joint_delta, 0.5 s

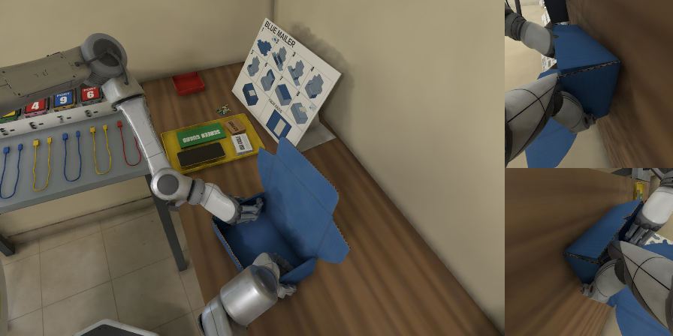R joints 47 54 -77 118 22 -50 -15, 610 -155 27, 65 -27 -71, 4 95 -32, 14, tips 16 36 133, 24 66 135, 7 65 134, -11 71 131. L joints 73 45 -118 105 -34 -49 56, 640 70 52, 88 13 -47, -11 99 6, 5, tips 17 -41 131, 24 -61 133, 6 -64 132, -11 -66 131. Torso joints 713. Base. Camera 372 -407 795, 34 59 -74, 86 -50 -1

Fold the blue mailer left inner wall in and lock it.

R476483502483445491514486t500505499i500498499m500500500r500501501 L499504504510472473495499t496501501i500499501m500500501r500504500 B500500500
